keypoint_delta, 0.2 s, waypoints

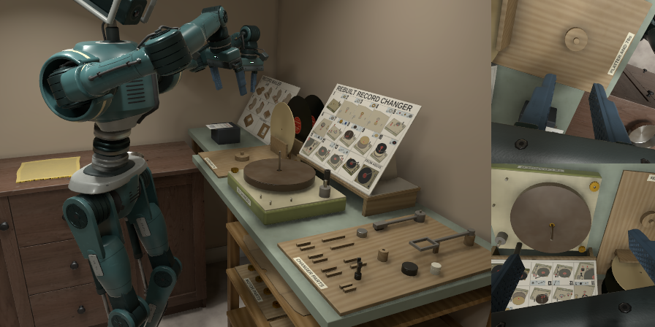R -43 216 1243, 21 96 17, -64 0 77, 110. L 11 283 1603, -3 100 -2, -88 -4 -48, 36. Base. Camera 583, 0 35 94, 100 -1 0

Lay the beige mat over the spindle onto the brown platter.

R500500500 L500500500500500500500500500 B497513460
